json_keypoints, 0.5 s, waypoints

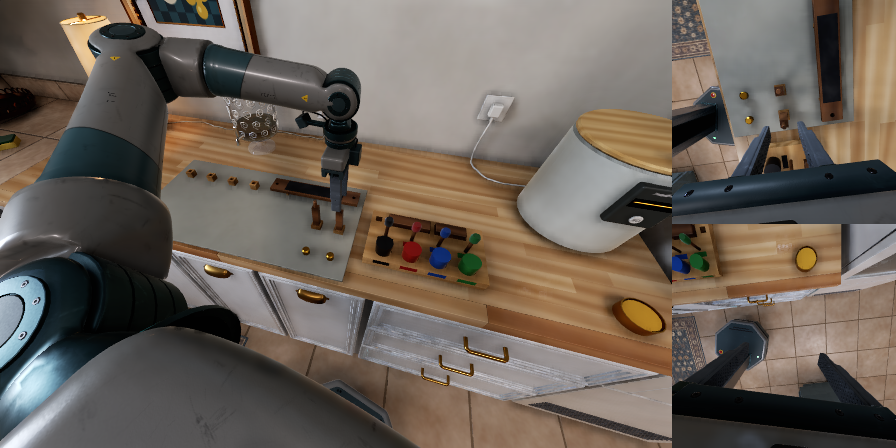R 370 -425 1226, 0 0 -100, 0 -100 0, 128. L 525 261 1056, 0 0 -100, 97 26 0, 50. Base. Head 30 50. Camera 121 38 1503, 56 32 -77, 50 -87 0
{"right": {"points": [369.9, -425.3, 1346.3, 369.7, -351.1, 1226.4, 369.7, -499.1, 1226.2]}, "left": {"points": [525.0, 261.1, 1176.0, 558.6, 270.0, 1055.9, 491.0, 252.1, 1056.0]}, "base": [0.0, 0.0, 0.000], "head": [0.523, 0.870]}

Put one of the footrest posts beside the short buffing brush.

{"right": {"points": [370.1, -425.2, 1346.2, 370.0, -351.1, 1226.2, 370.0, -499.1, 1226.1]}, "left": {"points": [525.3, 261.0, 1109.2, 553.1, 268.2, 989.1, 497.0, 253.9, 989.2]}, "base": [0.0, 0.0, -0.001]}
